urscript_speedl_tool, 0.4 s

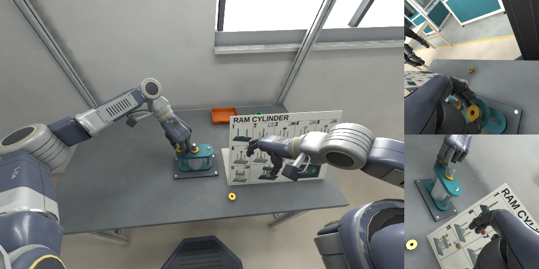R 193 446 254, 0 100 0, -57 0 82, 76, tips 14 1 124, 23 93 126, 6 93 126, -10 40 66, -22 39 59. L -89 493 340, -1 100 0, -81 -1 59, 20, tips 16 -30 123, 24 -64 125, 6 -65 124, -10 -40 58, -21 -40 53. Base. Head -5 50. Camera 648, 0 77 64, 100 0 0

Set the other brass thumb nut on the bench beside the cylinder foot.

speedl(in_tool([0.002, 0.000, -0.001, 0.00, 0.00, 0.00]), a=5) # right
rq_move(53) # right
set_thumb([0.000, 0.000, 0.000]) # right
set_index([0.000, 0.000, 0.000]) # right
set_middle([0.000, 0.000, 0.000]) # right
set_ring([0.000, 0.000, 0.000]) # right
set_little([0.000, 0.000, 0.000]) # right
speedl(in_tool([0.001, 0.001, -0.001, 0.01, 0.00, -1.96]), a=5) # left
rq_move(241) # left
set_thumb([-0.002, 0.014, 0.005]) # left
set_index([0.000, -0.006, 0.001]) # left
set_middle([0.001, -0.005, 0.003]) # left
set_ring([-0.001, -0.003, -0.005]) # left
set_little([-0.001, -0.002, -0.003]) # left
set_base([0.000, 0.000, 0.000])
set_head([0.00, 0.00])
